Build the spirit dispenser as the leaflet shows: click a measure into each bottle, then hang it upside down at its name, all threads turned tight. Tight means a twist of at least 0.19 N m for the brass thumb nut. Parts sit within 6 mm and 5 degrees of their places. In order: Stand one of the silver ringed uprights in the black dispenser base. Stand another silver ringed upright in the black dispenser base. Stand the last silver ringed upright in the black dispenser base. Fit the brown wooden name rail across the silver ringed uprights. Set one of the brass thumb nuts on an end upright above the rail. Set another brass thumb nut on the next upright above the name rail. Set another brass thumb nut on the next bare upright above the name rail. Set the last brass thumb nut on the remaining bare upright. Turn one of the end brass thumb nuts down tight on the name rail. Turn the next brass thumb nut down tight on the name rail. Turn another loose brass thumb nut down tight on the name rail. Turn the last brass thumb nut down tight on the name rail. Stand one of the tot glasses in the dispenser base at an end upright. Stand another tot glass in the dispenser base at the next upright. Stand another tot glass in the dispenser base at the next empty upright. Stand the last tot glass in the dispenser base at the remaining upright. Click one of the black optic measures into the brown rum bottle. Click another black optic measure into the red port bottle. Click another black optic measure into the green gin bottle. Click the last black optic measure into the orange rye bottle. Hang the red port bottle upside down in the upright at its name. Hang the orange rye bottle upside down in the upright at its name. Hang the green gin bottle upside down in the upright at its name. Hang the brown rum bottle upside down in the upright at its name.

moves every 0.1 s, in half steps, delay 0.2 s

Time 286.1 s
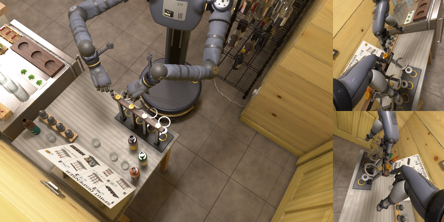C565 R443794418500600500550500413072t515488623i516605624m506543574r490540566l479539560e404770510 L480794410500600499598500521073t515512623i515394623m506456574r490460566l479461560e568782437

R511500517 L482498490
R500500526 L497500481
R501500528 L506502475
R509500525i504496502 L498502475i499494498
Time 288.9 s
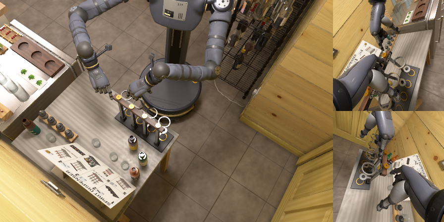C565 R442794417500600500550500413072t515488623i516606624m506543574r490540566l479539560e405769509 L481794410500600500598500521070t515512623i516398625m506456574r490460566l479461560e571783437

R514500515 L487500487
R502500525 L500500478
R498500527 L504498476
R506500525i503497502 L497498476i498491497
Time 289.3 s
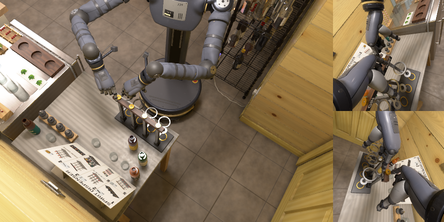C565 R448794416500600500549500413073t515488623i513608622m506543574r490540566l479539560e406770506 L475794411500600500598500521069t515512623i517401626m506456574r490460566l479461560e565782437

R517500523i505496502 L489500479i498489496
R527500516 L480500487i498487495
R534502509i507503500 L472500497i500486495
R534502505i506508498 L470498498
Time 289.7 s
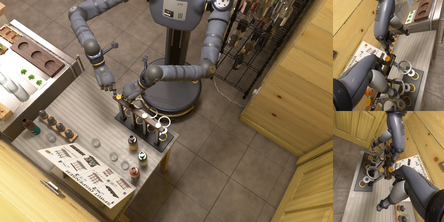C565 R449793421500600499548499413069t515488623i512599625m506543574r490540566l479539560e404770510 L474794406500600500598500521070t515512623i514399625m506456574r490460566l479461560e564780437

R524502511i504511497 L479498492i503492497
R493500523i501507498 L509498477i502500500
R461500527i497503499 L540500474i501505502
R444500486 L559500515i500505502
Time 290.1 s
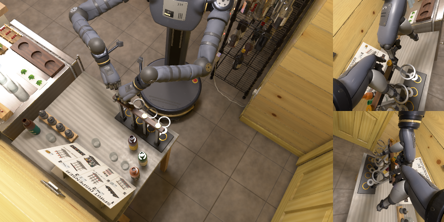C565 R454794423500600500550500413071t515488623i519604625m506543574r490540566l479539560e405771509 L469794404500600500598500521075t515512623i515388621m506456574r490460566l479461560e559777437

R445498440 L558500561
R488498436 L517500560
R530500457e520494457 L473502539
R531502490 L465500513
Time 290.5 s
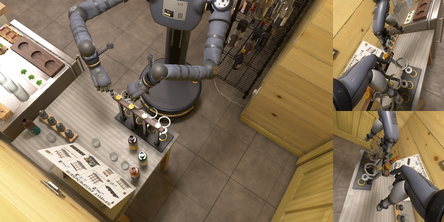C565 R443794418500600500550500413071t515488623i516604624m506543574r490540566l479539560e404770510 L480794410500600499598501521071t515512623i515396624m506456574r490460566l479461560e569782437

R512500516 L482498490
R500498526 L499498479
R501500528 L506500475i499494498
R509500525 L499502472i498492497
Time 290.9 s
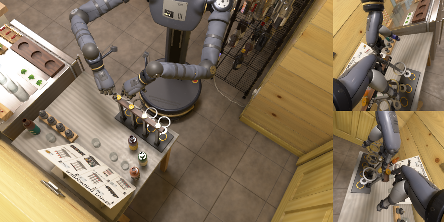C565 R448794416500600500549500413072t515488623i513607623m506543574r490540566l479539560e406770506 L475794411500600500598500520069t515512623i517400626m506456574r490460566l479461560e565782437

R518500521i505500501 L488500477i498490496
R527502513i506503500 L478500488i498488496
R532502506 L470500498i500488496
R531502504i504509497 L470498498i502489496
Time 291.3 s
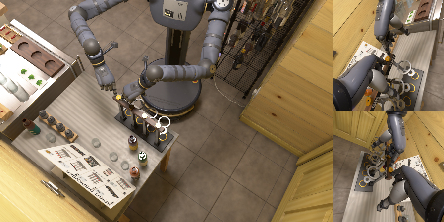C565 R449793421500600499549500413069t515488623i513599625m506543574r490540566l479539560e404770510 L474794406500600500598500521069t515512623i514400625m506456574r490460566l479461560e564780437

R523500509i503511496 L477498493i504492497
R493500526i500506498 L509498477i502498500
R462500529i498502499 L540500474i501503501
R444498486i497501499 L559500515i500504502
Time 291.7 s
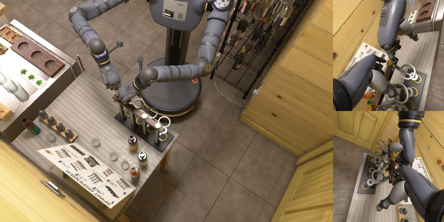C565 R454794423500600500550500413071t515488623i518604624m506543574r490540566l479539560e405770509 L469794404500600500598500521074t515512623i515390622m506456574r490460566l479461560e559777437

R447498439i498499500 L556500562
R490500435 L515500561i500502501
R530502457 L473502539
R530500491 L467500512
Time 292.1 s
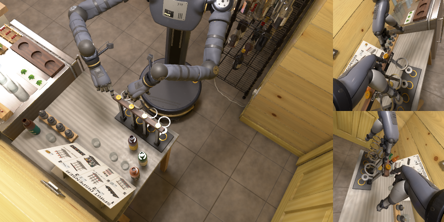C565 R443794418500600500550500413072t515488623i515606623m506543574r490540566l479539560e404770510 L480794410500600499598500521073t515512623i515394623m506456574r490460566l479461560e569782437

R512500516 L482498490
R500500526 L499498479
R501500528 L506500475
R509500525i504495502 L499502472i497494498
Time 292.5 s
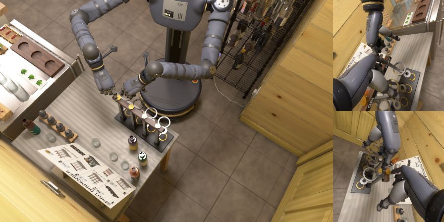C565 R448794416500600500549500413074t515488623i513609622m506543574r490540566l479539560e407770505 L475794411500600500598500520070t515512623i517399625m506456574r490460566l479461560e565782437

R517500523i505496502 L488502477i497492497
R527502516i507499502 L478502488i498490496
R533504507 L472500497500500500500i499488496
R534504505i507507499e504496491 L472498497i502490497
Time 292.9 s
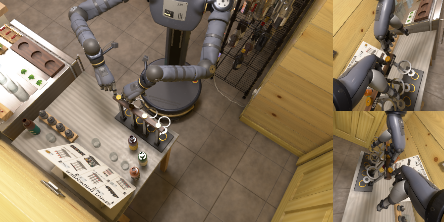C565 R448793421500600499548499413069t515488623i511600625m506543574r490540566l479539560e404770510 L474794406500600500598500521070t515512623i513400625m506456574r490460566l479461560e564780437

R527500509i504510497 L479498492i503492497
R496500524i501508497 L509500477i503498499
R461500527i497503499 L540500474i501503502
R442500487i496502499 L557500516i501505502e558522491
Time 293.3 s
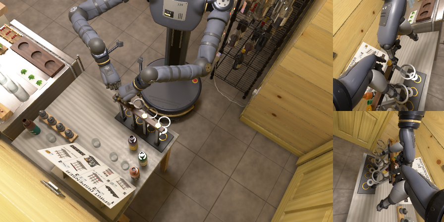C565 R454794423500600500550500413071t515488623i519604625m506543574r490540566l479539560e405770509 L469794404500600500598500521075t515512623i514389621m506456574r490460566l479461560e559777438

R445500440 L556500562i500504502
R490500435 L517502560
R531500459 L474502538
R530500491 L465500513
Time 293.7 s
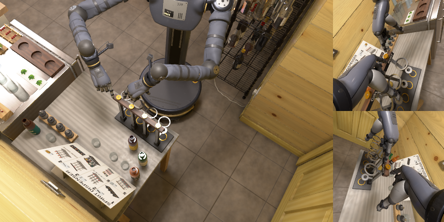C565 R443794418500600500550500413072t515488623i515606624m506543574r490540566l479539560e404770510 L480794410500600500598500521073t515512623i515394623m506456574r490460566l479461560e569782436

R512500516 L482498490
R500500526 L499498479
R500500526 L506500475
R508500523i504496502 L498502475i498493497
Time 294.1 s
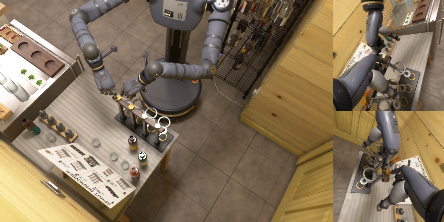C565 R448794416500600500550500413073t515488623i513609622m506543574r490540566l479539560e406770505 L475794411500600500598500521070t515512623i516399625m506456574r490460566l479461560e565781437

R517500523i505497502 L488500477i498492497
R527500516 L477500486i498489496
R535502511i508499501 L471498495i498485495
R541504509i509503500 L469500496i499481494
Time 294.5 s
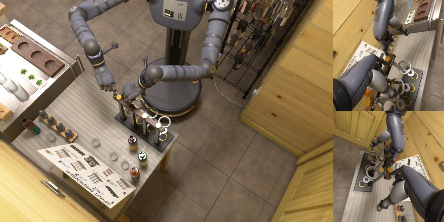C565 R448794420499600499548500412071t515488623i510603624m506543574r490540566l479539560e404770510 L474794406501600500598499521067t515512623i515405626m506456574r490460566l479461560e564780437

R540506515i510506499 L476500492i502481493
R517510530i511509499 L514498474i502499500
R490510530i512509498 L550498471i501505502
R467502485i511505499 L571498511i500505502
